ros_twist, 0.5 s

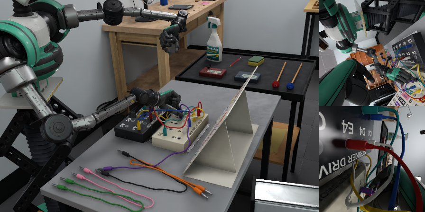R 585 -8 874, 79 -6 -61, 8 100 0, 8, tips 15 31 124, 16 63 125, 6 44 75, -10 40 66, -21 39 59. L 563 202 1074, 26 -86 -43, 95 30 -1, 8, tips 15 -30 124, 15 -63 125, 6 -43 74, -10 -40 66, -22 -39 59. Base. Camera 580 -1249 1550, -6 89 -46, 100 3 -7

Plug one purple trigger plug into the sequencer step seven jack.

right_twist: {linear: {x: -0.004, y: -0.001, z: -0.007}, angular: {x: 0.00, y: 0.00, z: -0.35}}
right_gripper: {position: 0.008}
right_thumb: {thumb_x: 0.000, thumb_y: 0.000, thumb_z: 0.000}
right_index: {index_x: 0.000, index_y: 0.000, index_z: 0.000}
right_middle: {middle_x: 0.000, middle_y: 0.000, middle_z: 0.000}
right_ring: {ring_x: 0.000, ring_y: 0.000, ring_z: 0.000}
right_little: {little_x: 0.000, little_y: 0.000, little_z: 0.000}
left_twist: {linear: {x: 0.000, y: 0.000, z: 0.000}, angular: {x: 0.00, y: 0.00, z: 0.00}}
left_gripper: {position: 0.009}
left_thumb: {thumb_x: 0.000, thumb_y: 0.000, thumb_z: 0.000}
left_index: {index_x: 0.000, index_y: 0.000, index_z: 0.000}
left_middle: {middle_x: 0.000, middle_y: 0.000, middle_z: 0.000}
left_ring: {ring_x: 0.000, ring_y: 0.000, ring_z: 0.000}
left_little: {little_x: 0.000, little_y: 0.000, little_z: 0.000}
cmd_vel: {linear: {x: 0.000, y: 0.000}, angular: {z: 0.000}}
